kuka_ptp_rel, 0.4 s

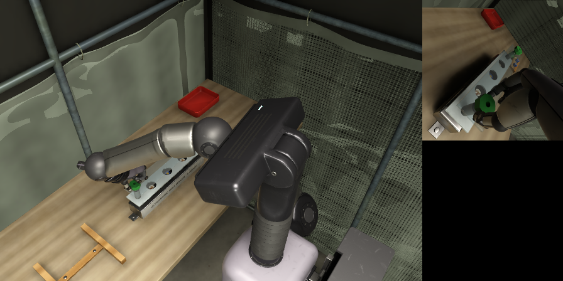R joints 143 -12 29 81 -40 -83 131, 497 -33 133, 1 0 -100, 5 -100 0, 16, tips 13 19 105, 13 58 106, 6 37 63, -9 34 55. Torso joints 710. Base. Camera -95 355 977, 44 -55 -71, -79 -62 -1

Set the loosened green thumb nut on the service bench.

PTP_REL {A1 7.54, A2 12.86, A3 2.63, A4 20.09, A5 -21.89, A6 25.94, A7 -23.46}
GRIP(0.1)
SET_thumb({thumb_x 0.1, thumb_y 12.0, thumb_z -3.4})
SET_index({index_x 1.2, index_y -10.8, index_z -3.8})
SET_middle({middle_x 0.1, middle_y 0.1, middle_z -4.1})
SET_ring({ring_x 0.0, ring_y -0.1, ring_z -3.2})
